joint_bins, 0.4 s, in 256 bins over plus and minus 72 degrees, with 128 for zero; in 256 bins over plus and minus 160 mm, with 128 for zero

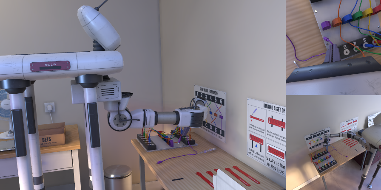R joints 6 84 -86 72 -72 89 -110, 696 364 81, -37 22 -90, 10 97 20, 2. Torso joints 611. Base. Camera 47 -1252 608, 23 96 -16, 97 -24 -5

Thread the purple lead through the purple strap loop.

132 122 131 130 133 125 127 0 128 128 128 128
